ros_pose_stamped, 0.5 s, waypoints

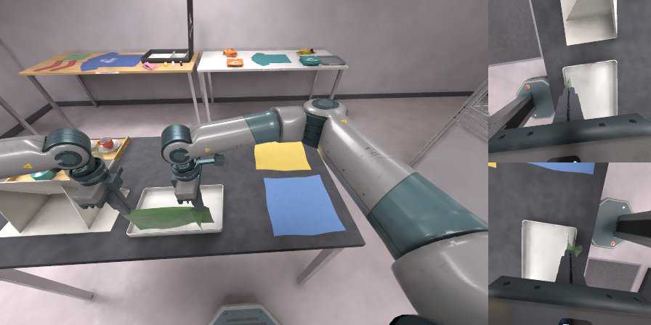R 449 128 164, 0 0 -100, -100 -1 0, 2. L 447 360 164, 0 0 -100, 100 1 0, 2. Base. Camera 136 -1 679, 70 -4 -71, -5 -100 0
right_pose: {position: {x: 0.4489, y: 0.1280, z: 0.1637}, orientation: {x: 0.711, y: -0.703, z: 0.000, w: 0.000}}
right_gripper: {position: 0.0021}
left_pose: {position: {x: 0.4466, y: 0.3597, z: 0.1639}, orientation: {x: 0.703, y: 0.712, z: 0.000, w: 0.001}}
left_gripper: {position: 0.0021}
base: {forward: 0.0000, left: 0.0000, turn_left: 0.000}

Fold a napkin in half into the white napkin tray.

right_pose: {position: {x: 0.4488, y: 0.1277, z: 0.1639}, orientation: {x: 0.711, y: -0.703, z: 0.000, w: 0.001}}
right_gripper: {position: 0.0030}
left_pose: {position: {x: 0.4466, y: 0.3598, z: 0.1640}, orientation: {x: 0.703, y: 0.712, z: 0.000, w: 0.000}}
left_gripper: {position: 0.0031}
base: {forward: -0.0008, left: -0.0001, turn_left: 0.000}
